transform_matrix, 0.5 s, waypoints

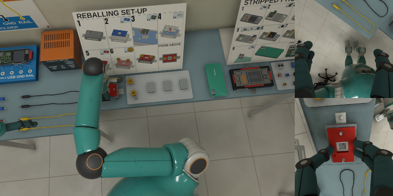R 517 -133 47, 1 0 -100, -86 51 -1, 41, tips 0 -30 145, 12 29 147, -12 29 146. L 468 194 274, 0 0 -100, 0 -100 0, 126, tips 0 75 145, 12 -74 147, -12 -74 147. Base. Camera 162 -96 987, 23 -16 -96, -58 -81 0
right matrix: -0.509 -0.861 0.009 0.517 -0.861 0.509 0.003 -0.133 -0.007 -0.006 -1.000 0.047; gripper: 0.041; thumb: 0.000 -0.030 0.145; index: 0.012 0.029 0.147; middle: -0.012 0.029 0.146
left matrix: 1.000 0.001 0.000 0.468 0.001 -1.000 -0.001 0.194 0.000 0.001 -1.000 0.274; gripper: 0.126; thumb: 0.000 0.075 0.145; index: 0.012 -0.074 0.147; middle: -0.012 -0.074 0.147
base: 0.000 0.000 0.000

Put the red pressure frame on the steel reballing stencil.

right matrix: -0.501 -0.865 0.011 0.517 -0.865 0.501 0.003 -0.133 -0.008 -0.008 -1.000 0.059; gripper: 0.044; thumb: 0.000 -0.031 0.146; index: 0.012 0.030 0.147; middle: -0.012 0.031 0.146
